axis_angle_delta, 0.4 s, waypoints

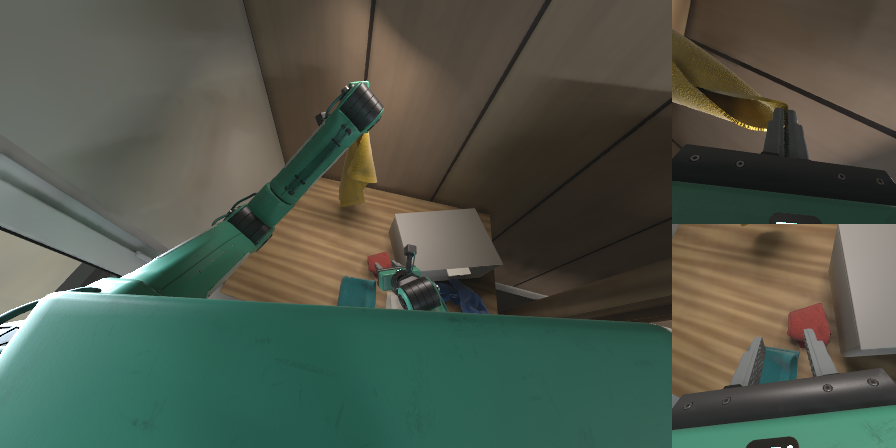R 397 -142 1023, 64 18 -75, 21 -98 -5, 45. L 746 -28 1331, 86 -1 -51, 51 9 85, 2. Base. Head 3 58. Camera 123 2 1702, 53 3 -85, 5 -100 0

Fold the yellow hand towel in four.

right position: -0.8 0.4 -0.6; rotation: 0.21 -0.60 -0.77 4.9
left position: 0.3 -0.6 -2.0; rotation: 0.64 -0.01 0.77 6.3; gripper: 0.0
base: 0.0 0.0 0.0
head: -0.2 0.0
